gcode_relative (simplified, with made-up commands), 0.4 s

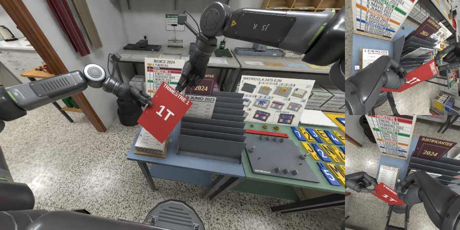R 463 42 357, -51 48 -71, 75 -14 -64, 4, tips 15 37 124, 24 57 125, 8 56 125, -10 43 56, -22 42 51. L 432 155 292, -41 -87 -26, -74 16 65, 0, tips 15 -40 124, 23 -52 126, 6 -53 124, -10 -41 57, -22 -41 52. Base. Head 8 45. Camera 74 13 600, 70 10 -71, 14 -99 0

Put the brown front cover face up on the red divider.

T1 G91 G1 X19.6 Y-13.2 Z13.7 A-1.4 B-1.7 C0.7 S13.7
T1 M100 (thumb) 0.0 -1.8 0.0
T1 M100 (index) 0.0 2.7 0.0
T1 M100 (middle) -0.5 2.2 0.0
T1 M100 (ring) 0.1 -1.6 5.2
T1 M100 (little) 0.7 -1.6 4.5
T2 G91 G1 X-2.8 Y21.3 Z-39.4 A-0.3 B8.1 C4.8 S0.0
T2 M100 (ring) -0.9 -1.1 -0.9
